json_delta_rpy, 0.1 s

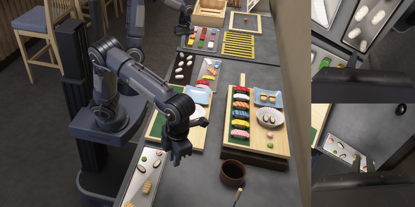R 412 -460 1031, 1 0 -100, 64 -77 0, 16. L 281 486 936, 0 0 -100, -88 -47 0, 32. Base. Camera 477 -1025 1753, -17 74 -65, 97 25 2

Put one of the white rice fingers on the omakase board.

{"left": {"position": {"x": 1.7, "y": -1.9, "z": -12.6}, "rotation": {"roll": 0.0, "pitch": 0.1, "yaw": -2.5}}}
